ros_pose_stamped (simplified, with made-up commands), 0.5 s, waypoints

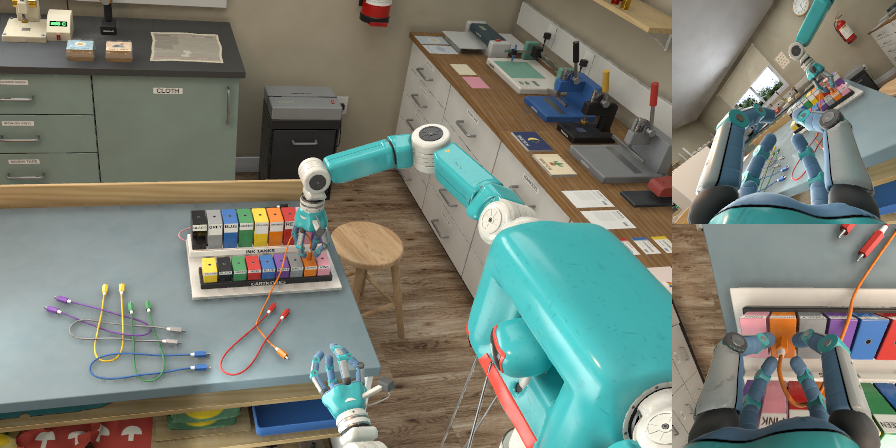R 361 -597 93, -3 6 -100, 71 -70 -6, 28, tips 0 -22 123, 21 0 123, 0 19 123, -19 0 123. L 417 -149 181, 8 -96 25, -100 -9 1, 30, tips 0 22 124, 22 0 123, 0 -22 123, -22 0 123. Base. Camera 740 727 1123, -26 -78 -56, -96 23 12
right_pose: {position: {x: 0.3612, y: -0.5974, z: 0.0932}, orientation: {x: -0.921, y: -0.388, z: 0.001, w: 0.032}}
right_gripper: {position: 0.0281}
right_thumb: {thumb_x: 0.0000, thumb_y: -0.0224, thumb_z: 0.1231}
right_index: {index_x: 0.0211, index_y: 0.0000, index_z: 0.1231}
right_middle: {middle_x: 0.0000, middle_y: 0.0192, middle_z: 0.1227}
right_ring: {ring_x: -0.0193, ring_y: 0.0000, ring_z: 0.1228}
left_pose: {position: {x: 0.4168, y: -0.1489, z: 0.1813}, orientation: {x: 0.453, y: -0.412, z: 0.581, w: 0.536}}
left_gripper: {position: 0.0298}
left_thumb: {thumb_x: 0.0000, thumb_y: 0.0215, thumb_z: 0.1236}
left_index: {index_x: 0.0220, index_y: 0.0000, index_z: 0.1230}
left_middle: {middle_x: 0.0000, middle_y: -0.0217, middle_z: 0.1233}
left_ring: {ring_x: -0.0217, ring_y: 0.0000, ring_z: 0.1229}
base: {forward: 0.0000, left: 0.0000, turn_left: 0.000}

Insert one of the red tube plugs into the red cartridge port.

right_pose: {position: {x: 0.3616, y: -0.5970, z: 0.2055}, orientation: {x: -0.919, y: -0.387, z: 0.031, w: -0.070}}
right_gripper: {position: 0.0382}
right_thumb: {thumb_x: 0.0000, thumb_y: -0.0257, thumb_z: 0.1228}
right_index: {index_x: 0.0263, index_y: 0.0000, index_z: 0.1229}
right_middle: {middle_x: 0.0000, middle_y: 0.0258, middle_z: 0.1230}
right_ring: {ring_x: -0.0254, ring_y: 0.0000, ring_z: 0.1231}
left_pose: {position: {x: 0.4168, y: -0.1487, z: 0.1813}, orientation: {x: 0.453, y: -0.412, z: 0.582, w: 0.536}}
left_gripper: {position: 0.0297}
left_thumb: {thumb_x: 0.0000, thumb_y: 0.0216, thumb_z: 0.1236}
left_index: {index_x: 0.0219, index_y: 0.0000, index_z: 0.1230}
left_middle: {middle_x: 0.0000, middle_y: -0.0214, middle_z: 0.1233}
left_ring: {ring_x: -0.0218, ring_y: 0.0000, ring_z: 0.1229}
base: {forward: -0.0001, left: 0.0000, turn_left: 0.000}
